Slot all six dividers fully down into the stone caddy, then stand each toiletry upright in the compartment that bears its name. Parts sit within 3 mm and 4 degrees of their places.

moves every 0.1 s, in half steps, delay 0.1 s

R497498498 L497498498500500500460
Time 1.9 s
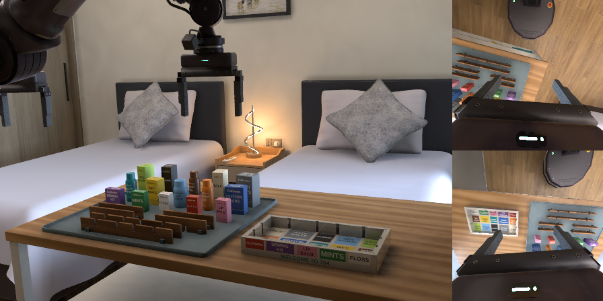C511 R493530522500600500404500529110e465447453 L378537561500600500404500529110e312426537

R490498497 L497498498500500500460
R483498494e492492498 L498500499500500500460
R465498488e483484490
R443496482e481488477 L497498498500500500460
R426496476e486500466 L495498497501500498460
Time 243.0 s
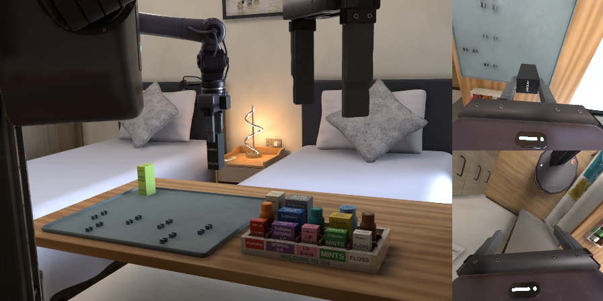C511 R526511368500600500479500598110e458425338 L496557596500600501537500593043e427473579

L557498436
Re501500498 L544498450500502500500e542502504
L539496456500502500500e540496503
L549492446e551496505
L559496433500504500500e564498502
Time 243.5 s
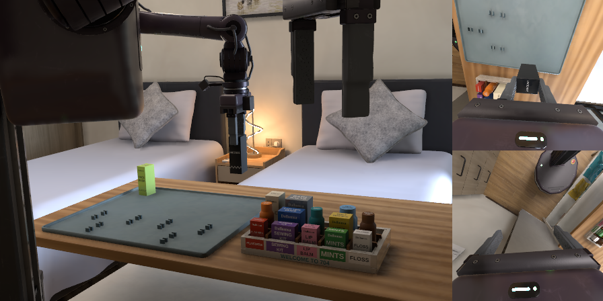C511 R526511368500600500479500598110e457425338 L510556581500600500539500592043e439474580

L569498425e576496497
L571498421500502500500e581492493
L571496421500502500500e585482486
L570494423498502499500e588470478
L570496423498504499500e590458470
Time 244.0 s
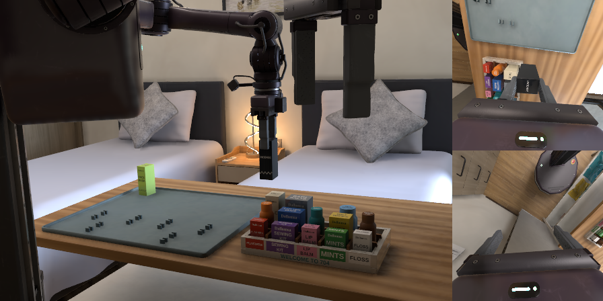C511 R526511368500600500479500598110e458425338 L528556562500600500541500591043e456472579

L567496424e594460461
L569494425501502498500e592460453
L569498425e588474448
L562502432500502500500e574492451
L550508444e563502454
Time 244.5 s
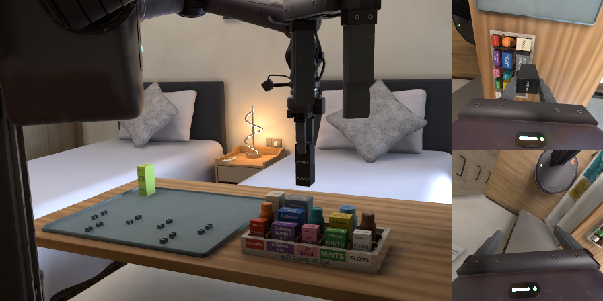C511 R526511367500600500479500598110e457425338 L548555541500600500543500590043e481462568

L535514461498502499500
L519520476
L506518490
hold
hold
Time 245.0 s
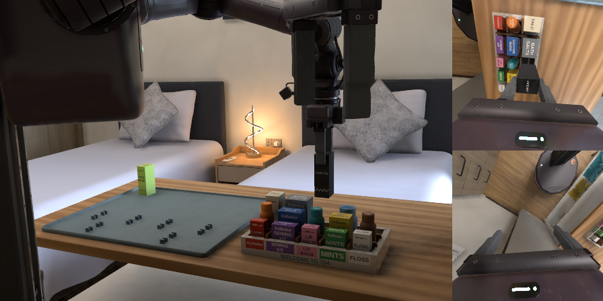C511 R526511367500600500479500598110e457425338 L555560533500600500544500590043e491464560

hold
L497500501
hold
hold
L497500505
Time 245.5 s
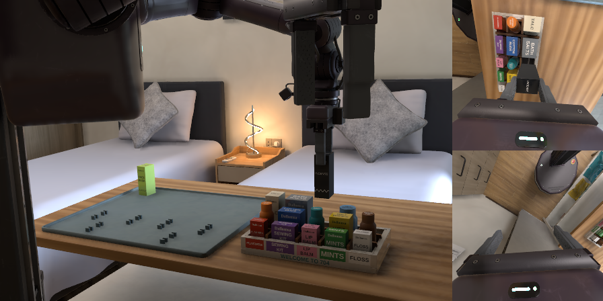C511 R526511367500600500479500598110e457425338 L555560533500600500544500590043e491464560

hold
hold
hold
L497508501
L497522501
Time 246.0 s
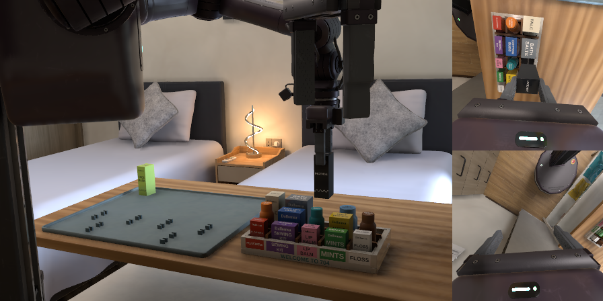C511 R526511367500600500479500598110e457425338 L555561533500600499544500590043e491465560

L496544500
L497560498
L497570498
L497570501
L497558501501502498500
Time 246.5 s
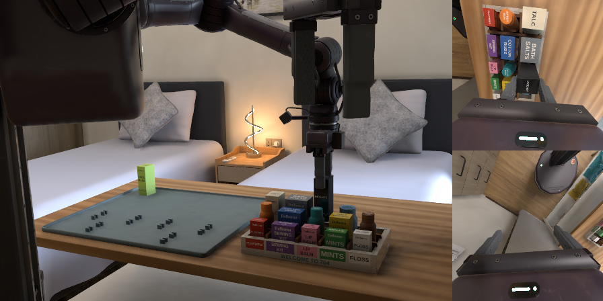C511 R526511367500600500479500598110e457425338 L555576533500600499544501590043e493471559

L498540499
L497524501
L496516502500500500507e511504490
L499508502
L500504500
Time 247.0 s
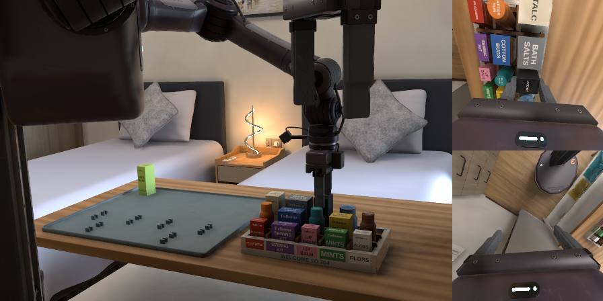C511 R526511367500600500479500598110e457425338 L555585533500600500545500589043e495477556

hold
hold
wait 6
L497496501
hold
hold
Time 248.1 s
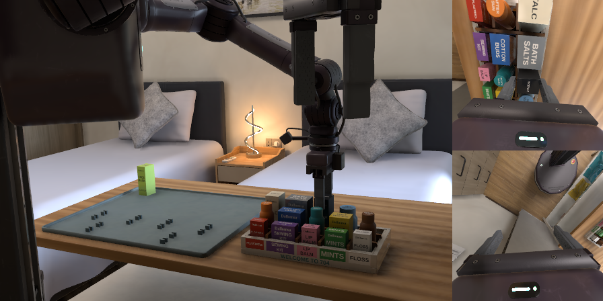C511 R526511367500600500479500598110e457425338 L555585533500600500545500589050e496476556

hold
L497484501
L497470501
L496462502
L492462505500500500514
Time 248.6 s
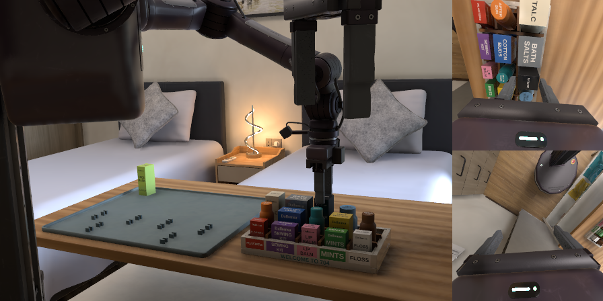C511 R526511367500600500479500598110e457425338 L555581533500600500545500589050e495475557

L477470519
L459484536
L440494557
L427498570
L422498575500502500500e427488547
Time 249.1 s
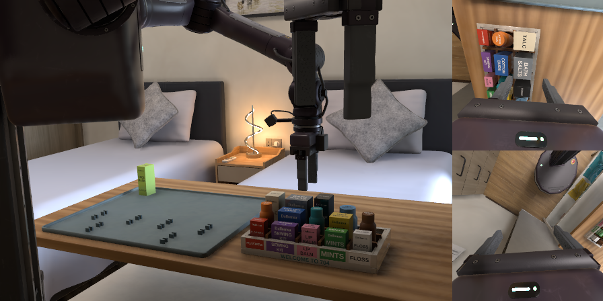C511 R526511367500600500479500598110e457425338 L543576545500600500545500589064e481471568

L422500572
L423500570500502500500
L422500572
L423500573500502500500e413514527
L422500572
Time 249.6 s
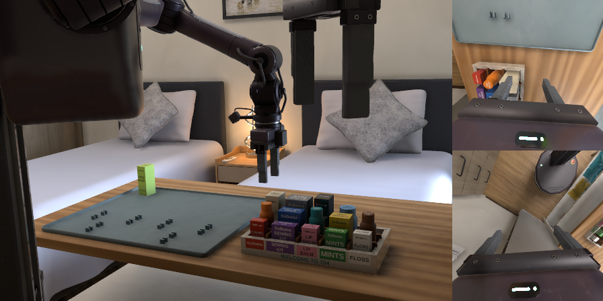C511 R526511367500600500479500598110e457425338 L522576565501600500547500588064e457471578

L422500572501502503500
L424498571
L423500570500502500500
L423500570
L423498573
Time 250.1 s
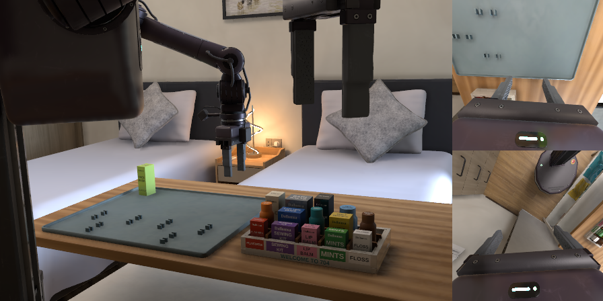C511 R526511368500600500479500598110e458425338 L501576585500600500548500588064e434475580

L423498573502502501500
L423500570
L423500570
L423500570500502500500
L424498571
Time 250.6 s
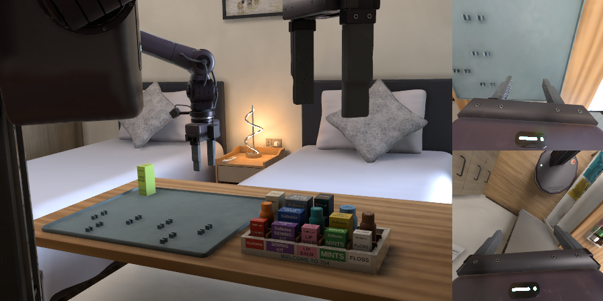C511 R526511368500600500479500598110e458425338 L480577606500600500550500587064e419477577

L423498570
L423498570502502501500
L424498571
L423500570e497502498
L424500571501502498500e503506502
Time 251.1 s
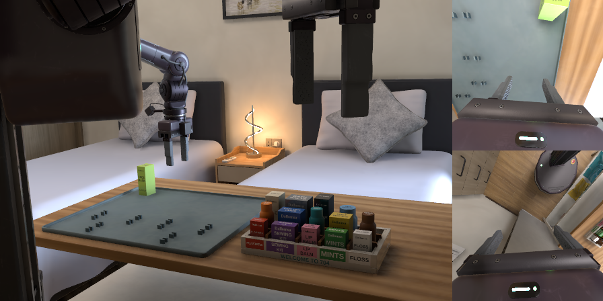C511 R526511368500600500479500598110e458425338 L460577624500600500551500586064e414477575

L424498571
L424498568502502501500
L426500565
L436500560
L447500550
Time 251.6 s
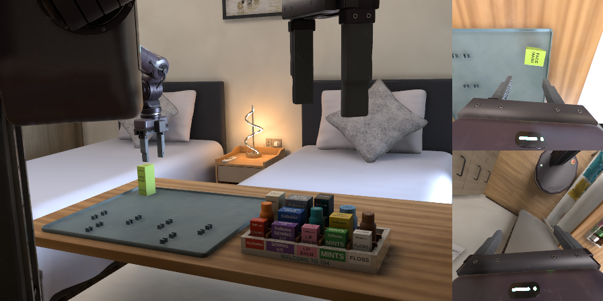C511 R526511368500600500479500598110e458425338 L438577645500600500552500585064e423477578

L463504534502502501500
L474508519
L486506508
hold
hold
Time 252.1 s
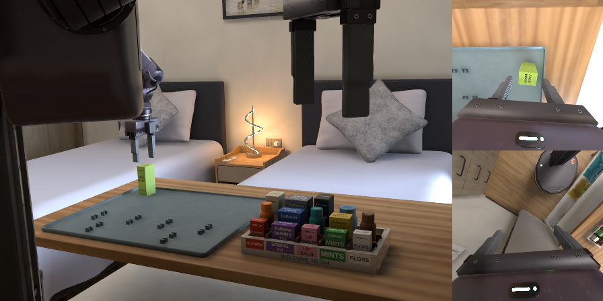C511 R526511368500600500479500598110e458425338 L433579651500600500553500585064e430478579

hold
hold
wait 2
L499496495
hold
hold
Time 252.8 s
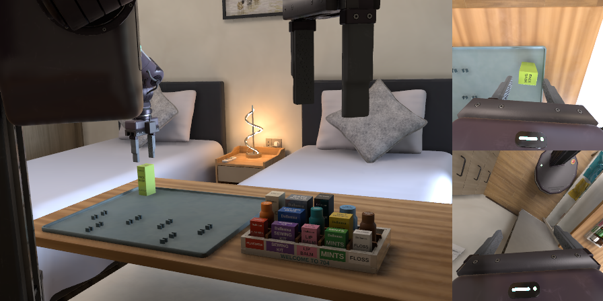C511 R526511368500600500479500598110e458425338 L433579651499600500553500585064e429478579

hold
L499506497
L500516496499502497500
L500528496
L499534497
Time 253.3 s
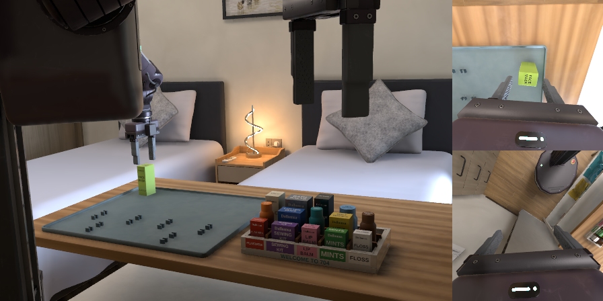C511 R526511368500600500479500598110e458425338 L433581650501600500553500585064e429478579

L500528496
L499518497500500500477
L499510497
L498506496
hold
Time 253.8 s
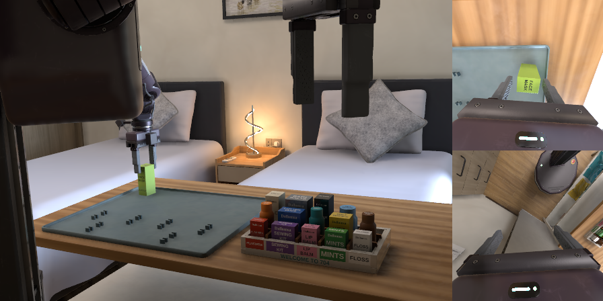C511 R526511368500600500479500598110e458425338 L433588650500600500554500584054e432480579

hold
hold
hold
L499496497500500500497
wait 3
L498482499
L499464497
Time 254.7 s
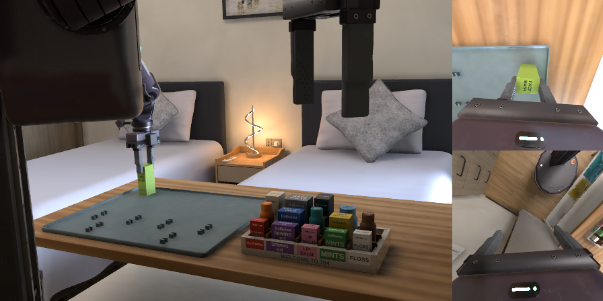C511 R526511368500600500479500598110e458425338 L433588650500600499554500584043e432480579

L507440492503500499500
L519424481
L532426463498500499500
L547438449497500501500e444484488
L562452439
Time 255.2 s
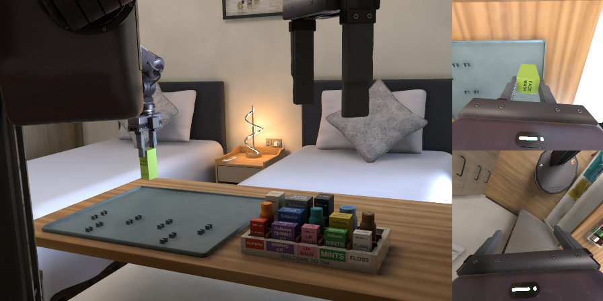C511 R526511368500600500479500598110e458425338 L437573647501600500554499584043e422476578

L571466433500498500500
L579478431
Re498500499 L580486429500498500500e492490498
L579490426e503486499
L578492425498498499500
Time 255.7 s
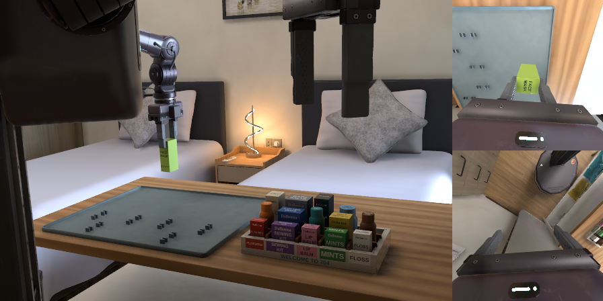C511 R526511368500600500479500598110e458425338 L460565627500600501552499585043e412473575

L579490426498498499500
L579488426
L579490426500498500500
L578490428
L578490428498498499500
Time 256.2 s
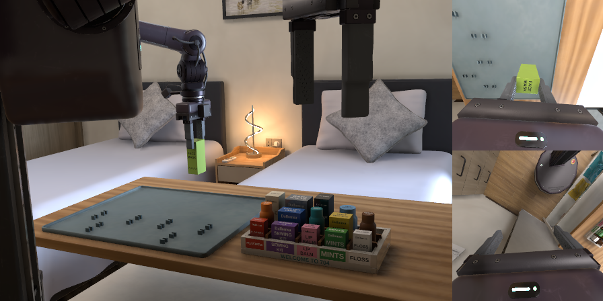C511 R526511368500600500479500598110e458425338 L482563607500600500551500586043e419473577

L578490428
L578490425
L578490425500498500500
L578490428
L578488428
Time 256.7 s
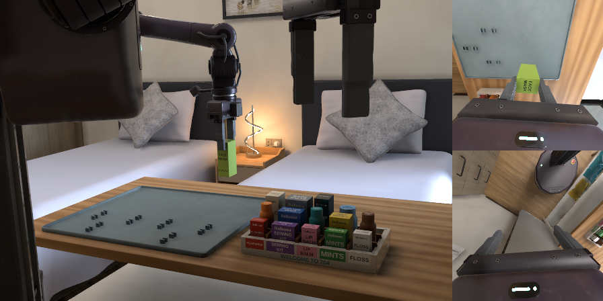C511 R526511368500600500479500598110e458425338 L504560587500600500549500587043e436475580

L578490428e579500501
L578490428498498499500e584498497
L578490428e587494492
Re502502501 L577490427501498498500e589482484
L578488428501498498500e593470474
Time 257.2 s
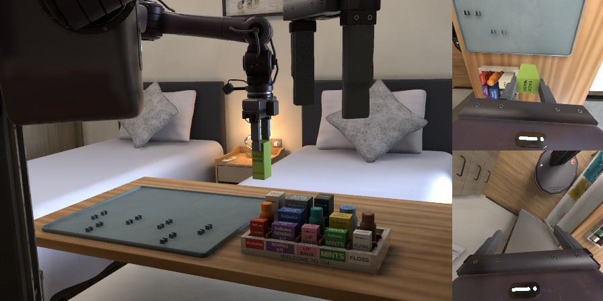C511 R526511368500600500479500598110e457425338 L524558570500600499548500587043e453475579

L578488428e595462466
L577490427500498500500e596460457
L576490429e595460447
L577490430e588474443
L577490430501498498500e584494438
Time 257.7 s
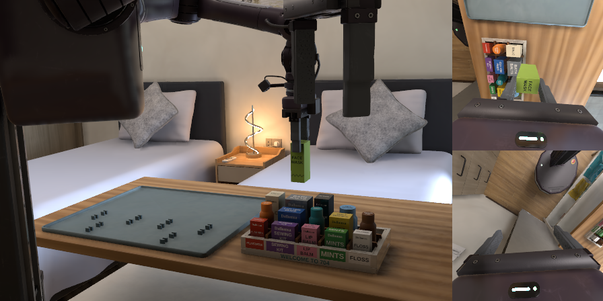C511 R526511367500600500479500598110e457425338 L547556550500600500547500588043e479464569

L576490429e581500432
L576490429498498499500
L577494430e573498413
L573500434e570498404
L561512446501500498500
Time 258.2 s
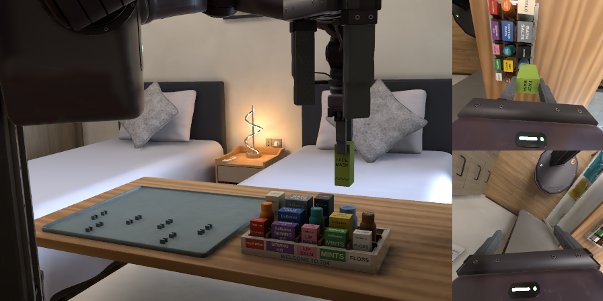C511 R526511367500600500479500598110e457425338 L569554530500600500545500589043e500463550

L540530461
L521536480
L507530497
L498518503
hold
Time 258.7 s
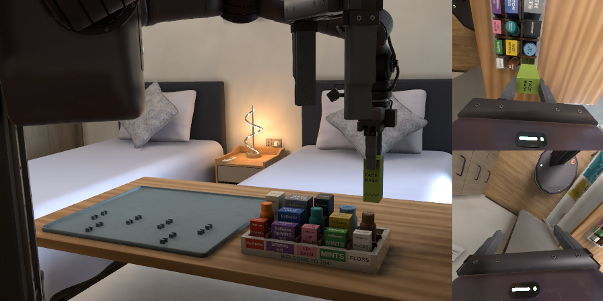C511 R526511367500600500479500598110e457425338 L580561520500600500545500589043e509468535

hold
hold
hold
L496498500500498500500
L495504501
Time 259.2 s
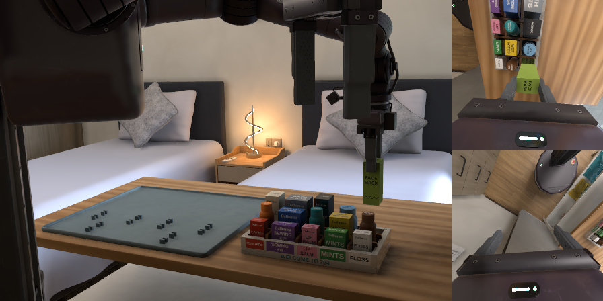C511 R526511367500600500479500598110e457425338 L580562520501600500545499589043e510469534

L496514502
L496530502
L497550501
L496566500500498500500
L497570501
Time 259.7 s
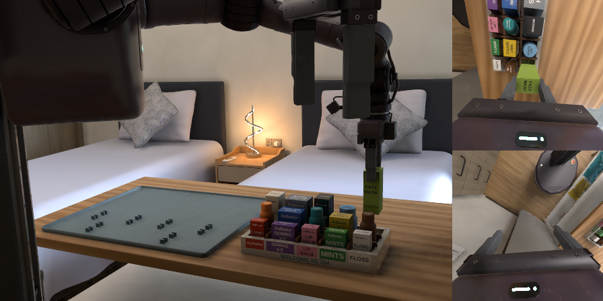C511 R526511367500600500479500598110e457425338 L580569520500600500544500590043e510473533

L496562502
L496546502
L495530501
L495518501
L495510501500500500507
